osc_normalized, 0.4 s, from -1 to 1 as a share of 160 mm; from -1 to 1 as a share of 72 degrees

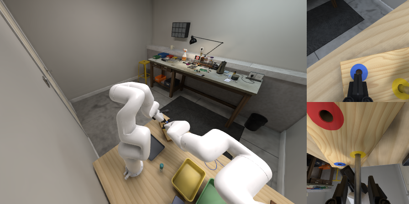R 444 299 101, 32 61 -72, -89 46 0, 35. L 511 367 58, 41 -46 -79, -75 -66 0, 0. Camera -91 51 821, 63 46 -62, 59 -81 0

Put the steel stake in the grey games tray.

[0.000, 0.000, 0.000, 0.000, 0.000, 0.000, 1.00, 0.000, 0.000, 0.000, 0.000, 0.000, 0.000, 0.99]
